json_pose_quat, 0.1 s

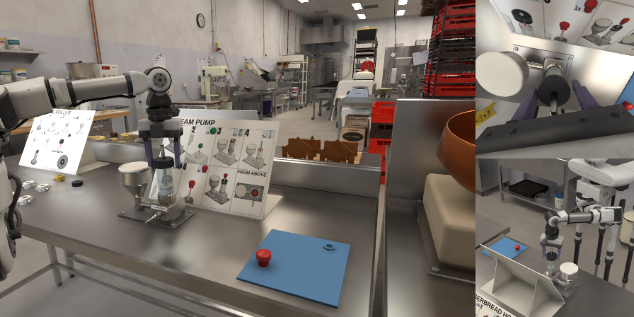R 702 216 174, -1 0 -100, 61 -79 0, 66. Camera 219 -473 405, 73 63 -27, 65 -76 -3
{"arm": {"position": [0.702, 0.216, 0.174], "rotation": [0.000, 0.946, 0.323, -0.003], "gripper": 0.066}}

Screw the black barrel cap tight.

{"arm": {"rotation": [-0.003, 0.833, 0.553, -0.001]}}
